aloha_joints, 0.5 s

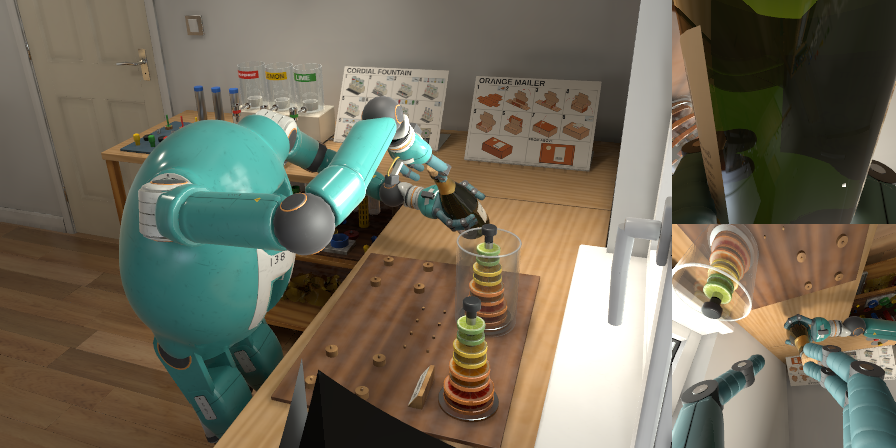R joints 103 43 -57 106 -90 63 107, 438 118 347, 21 66 -72, -95 30 0, 42, tips 0 -30 145, 12 29 146, -12 29 147. L joints -4 61 -6 120 -58 -14 -20, 497 347 167, 97 -26 2, 18 71 68, 44, tips 0 36 144, 12 -26 143, -12 -25 143. Torso joints 467. Base. Camera 743 -1146 880, -34 83 -44, 93 35 -6
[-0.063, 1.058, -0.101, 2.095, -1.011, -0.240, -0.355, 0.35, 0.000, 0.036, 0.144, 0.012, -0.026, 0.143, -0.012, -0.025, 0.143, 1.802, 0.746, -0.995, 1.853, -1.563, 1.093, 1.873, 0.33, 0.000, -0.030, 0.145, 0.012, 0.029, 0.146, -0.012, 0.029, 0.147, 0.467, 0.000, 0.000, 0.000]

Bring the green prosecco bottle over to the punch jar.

[0.191, 1.169, -0.410, 2.141, -0.790, -0.472, -0.547, 0.24, 0.000, -0.007, 0.126, 0.012, -0.002, 0.137, -0.012, -0.002, 0.137, 1.785, 0.738, -0.995, 1.858, -1.567, 1.075, 1.852, 0.33, 0.000, -0.030, 0.145, 0.012, 0.029, 0.146, -0.012, 0.029, 0.147, 0.468, 0.000, 0.000, 0.000]
